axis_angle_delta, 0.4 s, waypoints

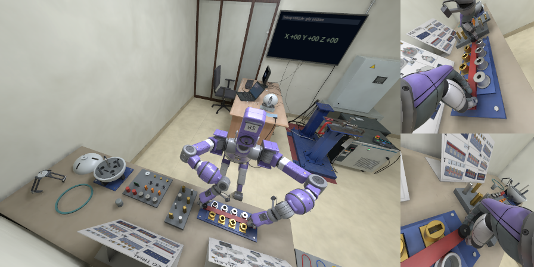R 525 -160 48, 1 -1 -100, 53 -85 1, 15, tips 3 32 122, 23 65 125, 6 60 124, -10 43 56. L 527 149 49, 0 0 -100, -42 91 0, 15, tips 26 -34 123, 23 -62 124, 6 -65 125, -10 -42 59. Base. Camera 961 -102 1000, -75 -21 -63, -31 95 6

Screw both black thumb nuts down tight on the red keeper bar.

right position: 0.3 0.3 2.8; rotation: 0.85 0.47 0.22 0.6; gripper: 2.5; thumb: 0.4 -0.6 0.1; index: 0.0 0.6 0.0; middle: 0.0 0.7 0.0; ring: 0.0 -0.1 0.1
left position: 0.4 0.3 2.9; rotation: 0.90 0.19 -0.40 0.5; gripper: 4.2; thumb: -1.3 1.6 0.1; index: 0.1 -1.2 0.2; middle: 0.0 -0.9 0.0; ring: 0.0 0.2 0.7
base: 0.0 0.0 0.0
